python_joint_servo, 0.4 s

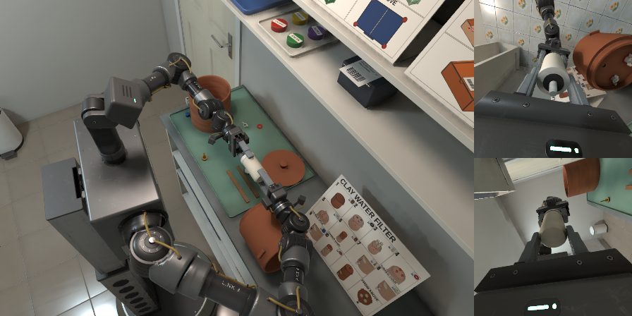R joints 77 49 -102 109 7 37 -18, 468 -71 316, -12 99 0, -1 0 -100, 51. L joints 71 45 -98 121 9 8 157, 459 8 316, 12 -99 1, 1 0 -100, 54. Torso joints 850. Base. Camera 145 -629 1317, 22 54 -81, 93 -37 1
right.servo_j([1.343, 0.860, -1.779, 1.909, 0.116, 0.642, -0.320])
right.gripper.move(0.051)
left.servo_j([1.238, 0.782, -1.713, 2.104, 0.158, 0.143, 2.739])
left.gripper.move(0.054)
torso.move(0.850)
base.move(0.000, 0.000, 0.000)

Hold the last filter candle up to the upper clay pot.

right.servo_j([1.338, 0.859, -1.774, 1.910, 0.126, 0.644, -0.318])
right.gripper.move(0.041)
left.servo_j([1.236, 0.783, -1.712, 2.103, 0.159, 0.146, 2.739])
left.gripper.move(0.044)
